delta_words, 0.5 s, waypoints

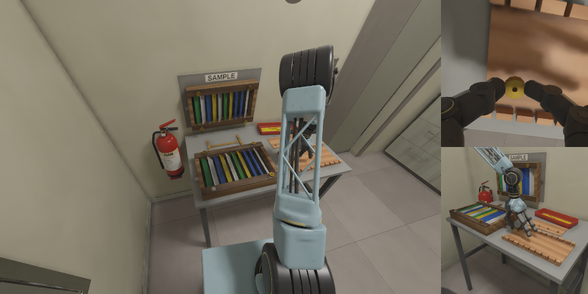R 453 743 665, 0 100 0, 94 0 35, 20, tips 0 -22 175, 30 108 170, 0 21 177, -30 102 173. Base. Camera 796, 0 70 71, 100 0 0

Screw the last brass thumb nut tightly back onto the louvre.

R left 13 up 57 near 6 ccw 8 close 15t500514495i500500500m500480492r500496502 B500500500
